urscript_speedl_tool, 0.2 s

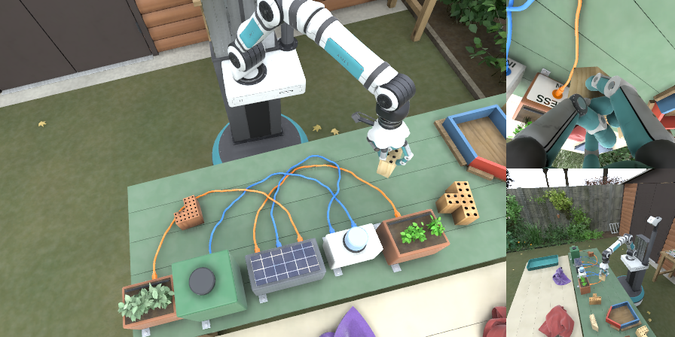R 311 863 488, 13 98 -13, 99 -14 -6, 50, tips 0 30 96, 7 -6 147, 16 22 108, -23 35 146, 16 4 113. Base. Camera 1028, -9 88 47, 100 10 0

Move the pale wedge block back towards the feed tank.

speedl(in_tool([-0.075, -0.230, -0.018, 0.07, -0.03, 0.36]), a=5)
rq_move(199)
set_thumb([0.000, 0.000, 0.000])
set_index([0.000, 0.000, 0.000])
set_middle([0.000, 0.000, 0.000])
set_ring([0.000, 0.000, 0.000])
set_little([0.000, 0.000, 0.000])
set_base([0.000, 0.000, 0.00])
